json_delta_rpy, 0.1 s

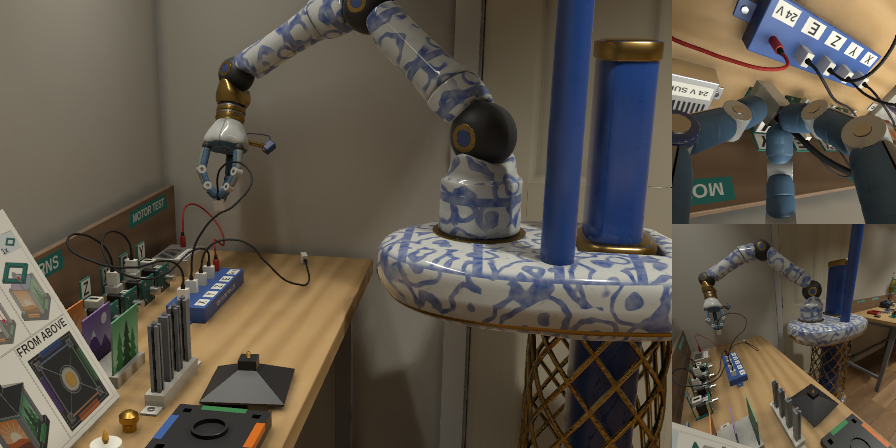R 572 -124 178, 3 45 -89, 0 89 45, 9, tips 0 -21 147, 7 1 144, -8 1 144. Base. Camera 66 1374 510, 17 -95 -25, -98 -18 0

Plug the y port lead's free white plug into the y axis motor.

{"arm": {"position": {"x": 17.1, "y": 11.8, "z": -2.2}, "rotation": {"roll": 4.3, "pitch": -1.1, "yaw": 0.4}, "grip": 0.00}}
